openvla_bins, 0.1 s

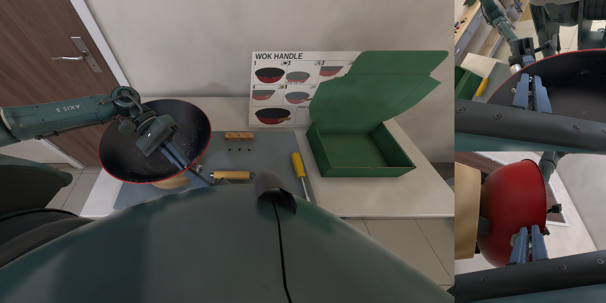R -101 60 445, -78 -62 -12, 6 11 -99, 7. L -119 31 442, 65 75 12, -72 56 40, 7. Base. Head 12 55. Camera 1364, 0 -57 -82

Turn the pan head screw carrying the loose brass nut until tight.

128 128 128 128 128 128 0 128 128 128 135 135 130 1 128 128 128 128 128
